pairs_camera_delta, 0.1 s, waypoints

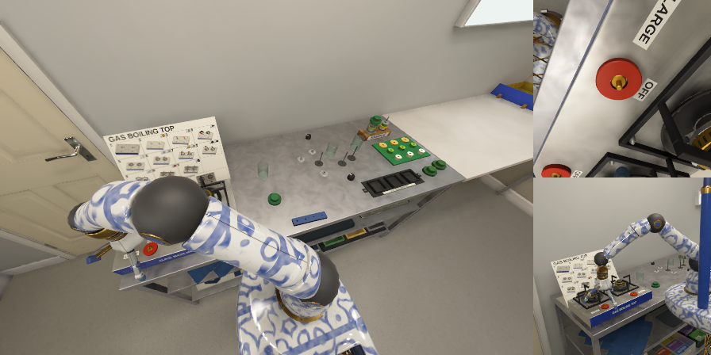R -420 238 621, -3 58 81, -32 -78 55, 142, tips 0 -105 130, 93 54 131, -93 54 131. Base. Camera 1597, 0 -64 -77

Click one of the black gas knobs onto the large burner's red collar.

position x=+4 y=-17 z=-18 thumb thumb_x=+0 thumb_y=+12 thumb_z=+10 index index_x=-11 index_y=-7 index_z=+8 middle middle_x=+11 middle_y=-6 middle_z=+7 | base forward=+0 left=+1 turn_left=+0.0
